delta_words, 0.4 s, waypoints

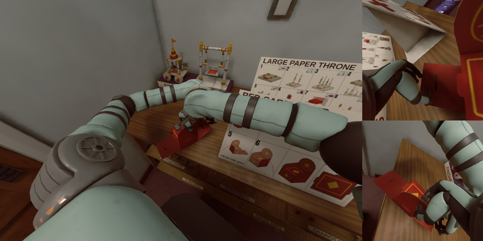R -16 428 301, 9 98 -18, -47 20 86, 0, tips 15 27 90, 17 37 87, 5 38 53. L 73 517 399, -20 98 6, -93 -21 30, 17, tips 14 -18 90, 14 -58 90, 5 -36 63. Base. Head 39 44. Camera 559, -7 77 63, 100 10 0

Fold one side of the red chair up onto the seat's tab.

R right 1 down 8 tipaway 1t501514493i502490495m500500500 L right 18 down 4 away 10 tipaway 0 open 1t500500500i499498502m500500500 B500500500
